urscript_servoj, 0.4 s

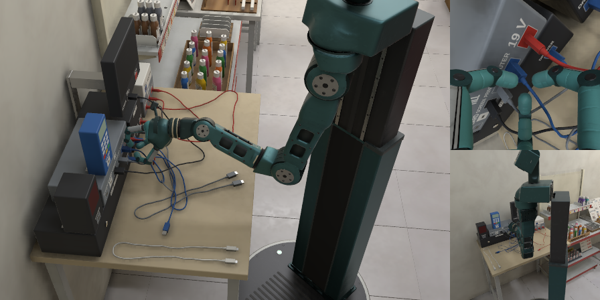R joints 63 5 104 35 -26 147, 377 -451 121, 50 -55 -67, -45 49 -74, 23, tips 0 -19 136, 16 10 137, -19 11 136. Torso joints 689. Base. Camera 957 580 1220, -49 -53 -69, -74 67 1
servoj([1.0918, 0.0952, 1.8210, 0.6185, -0.4582, 2.5625])
rq_move(216)
set_thumb([0.000, -0.019, 0.136])
set_index([0.016, 0.010, 0.137])
set_middle([-0.019, 0.011, 0.136])
set_torso([0.689])
set_base([0.000, 0.000, 0.0000])

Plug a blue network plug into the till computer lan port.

servoj([1.1034, 0.0699, 1.9039, 0.5799, -0.5118, 2.6113])
rq_move(219)
set_thumb([0.000, -0.019, 0.137])
set_middle([-0.017, 0.009, 0.137])
set_base([0.000, 0.000, 0.0001])
